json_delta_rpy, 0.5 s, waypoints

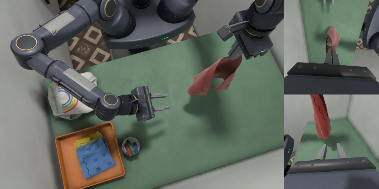R 516 -71 240, 7 87 -49, 100 -7 0, 33. L 475 131 432, 7 0 -100, -100 2 -7, 2. Base. Camera 653 -196 984, -24 7 -97, 29 96 0

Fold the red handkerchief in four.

{"right": {"position": {"x": 0.7, "y": 3.4, "z": -2.9}, "rotation": {"roll": -0.2, "pitch": 0.3, "yaw": 3.5}}, "left": {"position": {"x": -2.9, "y": 3.4, "z": -0.2}, "rotation": {"roll": 0.6, "pitch": 0.8, "yaw": -18.1}, "grip": 0.03}}
